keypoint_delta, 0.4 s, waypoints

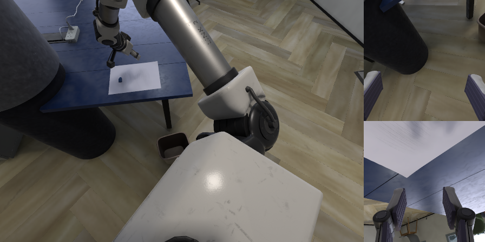R -239 487 638, 10 83 55, -88 -18 44, 46. L -559 428 -53, 3 64 77, 88 34 -32, 96. Camera 1379, 0 88 48, 100 0 0

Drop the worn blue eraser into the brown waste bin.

R431557448480486535465507480 L500500500500500499500500499
